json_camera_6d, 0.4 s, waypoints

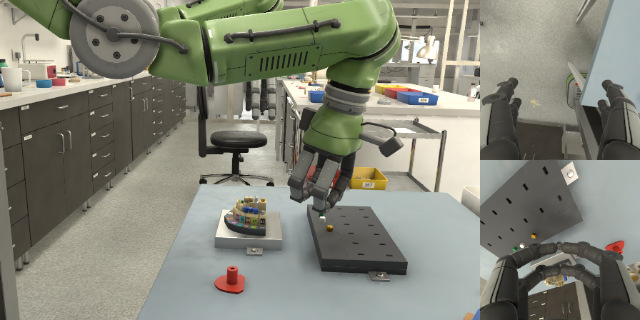R 109 67 674, -20 92 35, -53 19 -83, 4, tips 18 -10 131, 18 10 131, -18 6 130, -18 -6 130. L 47 -120 1099, -2 97 24, 9 24 -97, 126, tips 18 74 147, 18 -74 147, -18 -74 147, -18 74 147. Base. Camera 298, 2 -97 -24
{"right": {"position": [0.109, 0.067, 0.674], "rotation": [0.823, 0.351, -0.447, -0.531, 0.194, -0.825], "gripper": 0.004, "thumb": [0.018, -0.010, 0.131], "index": [0.018, 0.010, 0.131], "middle": [-0.018, 0.006, 0.130], "ring": [-0.018, -0.006, 0.130]}, "left": {"position": [0.047, -0.120, 1.099], "rotation": [0.996, 0.002, 0.091, 0.088, 0.237, -0.967], "gripper": 0.126, "thumb": [0.018, 0.074, 0.147], "index": [0.018, -0.074, 0.147], "middle": [-0.018, -0.074, 0.147], "ring": [-0.018, 0.074, 0.147]}, "base": [0.000, 0.000, 0.000]}

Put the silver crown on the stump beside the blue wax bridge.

{"right": {"position": [0.033, 0.055, 0.711], "rotation": [0.895, 0.328, -0.304, -0.383, 0.212, -0.899], "gripper": 0.000, "thumb": [0.018, -0.007, 0.129], "index": [0.018, 0.003, 0.128], "middle": [-0.018, 0.003, 0.128], "ring": [-0.018, -0.003, 0.128]}, "left": {"position": [0.046, -0.120, 1.099], "rotation": [0.996, 0.001, 0.091, 0.088, 0.237, -0.967], "gripper": 0.126, "thumb": [0.018, 0.074, 0.147], "index": [0.018, -0.074, 0.147], "middle": [-0.018, -0.074, 0.147], "ring": [-0.018, 0.074, 0.147]}, "base": [0.000, 0.000, 0.000]}
